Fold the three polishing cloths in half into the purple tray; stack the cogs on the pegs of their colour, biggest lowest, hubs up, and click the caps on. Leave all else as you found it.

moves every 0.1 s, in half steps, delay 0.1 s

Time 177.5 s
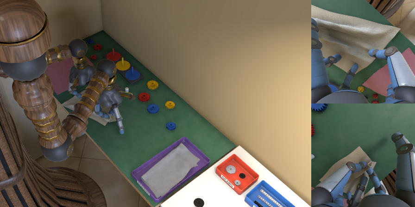C549 R459868557501600500412501452000t500502676i615500677m500521676r384500677e423796460 L428871592505600502413505451054t500537679i646500657m500463679r354500658e333789543

L499500497
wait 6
L498500499
hold
L499502497
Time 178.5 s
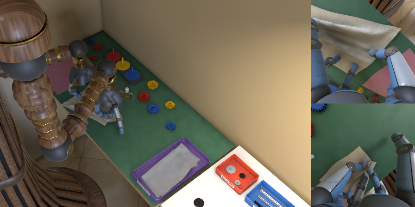C549 R459868557501600500412501452000t500502676i615500677m500521676r384500677e423796460 L428871592505600502413505451054t500537679i646500657m500463679r354500658e333789543

hold
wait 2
L500500500
hold
L499500497
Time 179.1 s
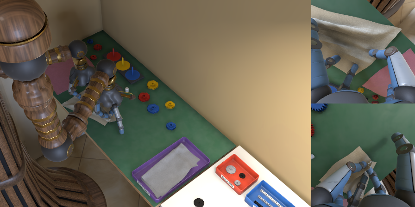C549 R459868557501600500412501452000t500502676i615500677m500521676r384500677e423796460 L428872592505600502413505451054t500537679i646500657m500463679r354500658e333789543

hold
L499500497
L498502499
hold
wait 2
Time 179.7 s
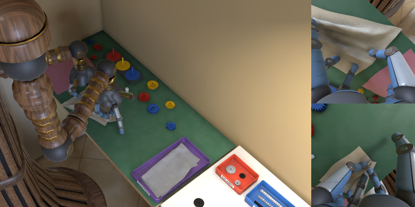C549 R459868557501600500412501452000t500502676i615500677m500521676r384500677e423796460 L428872592505600502413505451053t500537678i646500657m500463679r354500658e333789543

hold
Lt500500501
hold
Lt500498501m500504500
L501500498t500492500m500510500
L502502501t500487500m500513500
L504502502t500496499m500503499
Lt500491496i497500503m500510495r503500503
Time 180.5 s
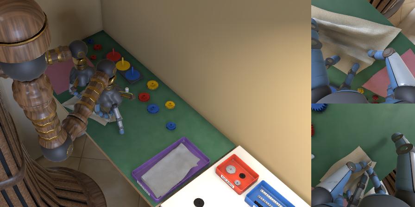C549 R459868557501600500412501452000t500502676i615500677m500521676r384500677e423796460 L428872592504600501413504451041t500532680i646500657m500471680r354500658e334789543

L504502502t500488494i493500506m500516492r508500506
Lt500486494i493500506m500519491
L500498500i492500506m500513495r508500506
L500498500t500497499i492500506m500505498r508500506
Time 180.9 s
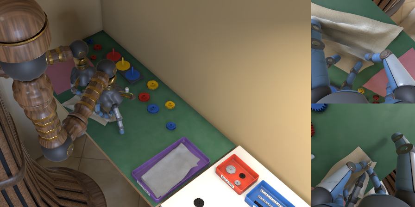C549 R459868557501600500412501452000t500502676i615500677m500521676r384500677e423796460 L429873593504600502413505451011t500517674i641500662m500487673r361500663e334789544

Lt500509506i507500494m500488508r492500493
L503500499t500509505m500489507r490500492
Lt500501501i504500497m500498502r495500496
L502500501t500491496i493500506m500510495r505500504
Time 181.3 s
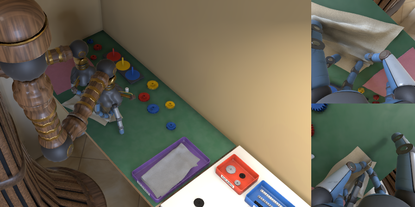C549 R459868557501600500412501452000t500502676i615500677m500521676r384500677e423796460 L429872593505600502413505451017t500522677i642500661m500485675r359500661e335789544

Lt500492497i492500506m499509496r508500506
Lt500504503i505500496m500490505r495500496
Li505500496
hold
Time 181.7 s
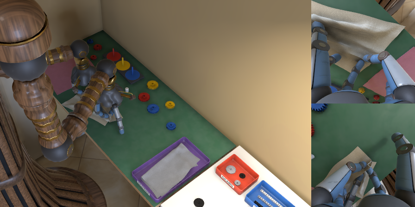C549 R459868557501600500412501452000t500502676i615500677m500521676r384500677e423796460 L430873593505600502413505451003t500514674i636500666m500492672r363500664e335789544

Li505500496
Li504500496
Lt500501501
hold
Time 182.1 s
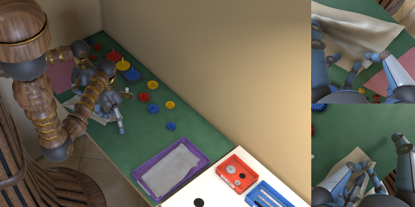C549 R459868557501600500412501452000t500502676i615500677m500521676r384500677e423796460 L430873593505600502413505451023t500521678i644500659m500478679r354500658e335789544

hold
Lt500502501
hold
hold
hold
hold
hold
Lt500503501
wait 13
Lt500503502
hold
hold
hold
hold
hold
Lt500503501
hold
hold
L499496497t500505501m500498500
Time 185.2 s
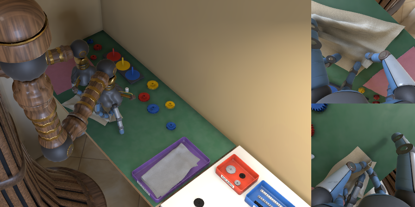C549 R459868557501600500412501452000t500502676i615500677m500521676r384500677e423796460 L430872593505600502413505451024t500522679i646500657m500478679r354500658e335790544

L499492497t500506501m500497500
L498486499
L498482499t500500499
L497482496499498502500t500498499
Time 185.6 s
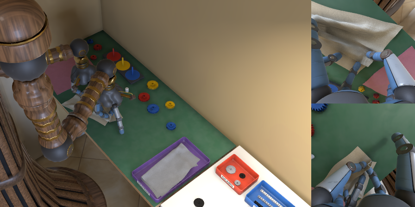C549 R459868557501600500412501452000t500502676i615500677m500521676r384500677e423796460 L429870593505600502413505451032t500527680i646500657m500476679r354500658e335789544

L495484496498498504500
L494486495500498504500
L492490494500498504500t500499500
L491494491498498504500
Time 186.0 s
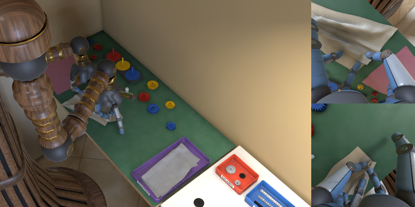C549 R459868557501600500412501452000t500502676i615500677m500521676r384500677e423796460 L429868593502600501414503450030t500525679i646500657m500475679r354500658e335789544

L487498489498498504500
L487502489498498504500
L489504490
L493508492
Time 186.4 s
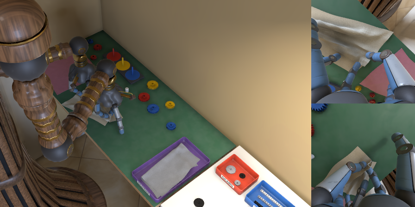C549 R459868557501600500412501452000t500502676i615500677m500521676r384500677e423796460 L426867591500600500414500448030t500525679i646500657m500475679r354500658e334789543

L495512496
L497512496
L497512496
L497510496
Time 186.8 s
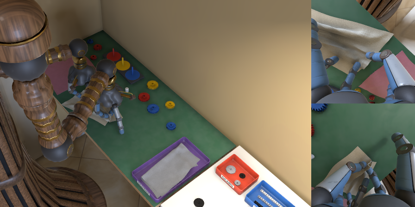C549 R459868557501600500412501452000t500502676i615500677m500521676r384500677e423796460 L425870590499600500414499448030t500525679i646500657m500475679r354500658e334789543

L498506499
hold
hold
L499498497
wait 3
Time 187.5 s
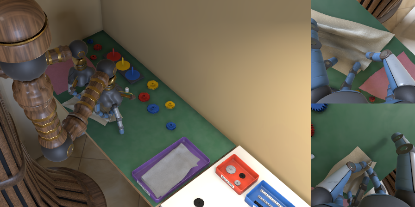C549 R459868557501600500412501452000t500502676i615500677m500521676r384500677e423796460 L425871590500600500414500448030t500525679i646500657m500475679r354500658e334789543

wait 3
L499500497
L499502497
L498504499
hold
hold
